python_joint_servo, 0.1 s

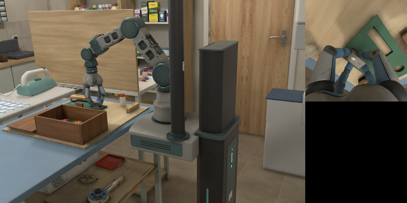R joints 61 -67 31 93 1 56 4, 560 -103 52, 0 -1 -100, 100 2 0, 52, tips 0 -35 157, 21 0 158, 0 36 158, -24 0 159. Torso joints 574. Base. Camera -558 1188 584, 48 -82 -31, -87 -49 -4
arm.servo_j([1.062, -1.173, 0.533, 1.629, 0.023, 0.982, 0.073])
arm.gripper.move(0.052)
arm.move_thumb(0.000, -0.035, 0.157)
arm.move_index(0.021, 0.000, 0.158)
arm.move_middle(0.000, 0.036, 0.158)
arm.move_ring(-0.024, 0.000, 0.159)
torso.move(0.574)
base.move(0.000, 0.000, 0.000)

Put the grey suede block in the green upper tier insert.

arm.servo_j([1.069, -1.177, 0.532, 1.638, 0.016, 0.966, 0.085])
arm.gripper.move(0.037)
arm.move_thumb(0.000, -0.030, 0.156)
arm.move_index(0.017, 0.000, 0.156)
arm.move_middle(0.000, 0.028, 0.156)
arm.move_ring(-0.017, 0.000, 0.156)
